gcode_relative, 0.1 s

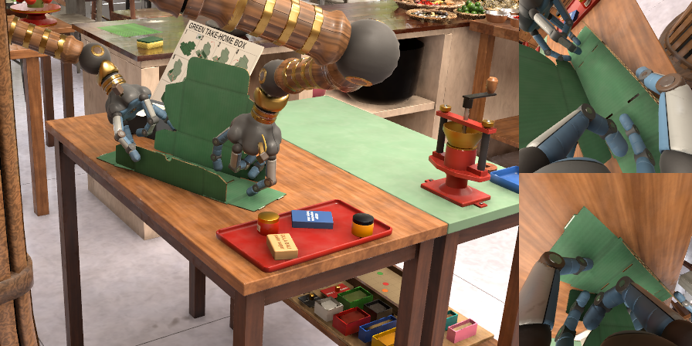R 584 -49 34, -5 35 -93, -11 93 36, 84, tips 0 -44 177, -26 0 113, 0 60 179, -59 0 179. L 556 210 58, 12 -74 -66, -99 -14 -2, 151, tips 0 86 183, -26 0 114, 0 -84 182, -49 5 178. Base. Camera -630 -1225 724, 69 63 -37, 68 -73 4

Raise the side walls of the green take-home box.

T1 G91 G1 X0.8 Y1.6 Z0.0 A0.0 B-0.2 C0.5 S102.8
T1 M100 (ring) -1.0 -0.2 0.7
T2 G91 G1 X-2.0 Y1.1 Z-2.0 A0.1 B0.2 C0.4 S136.0
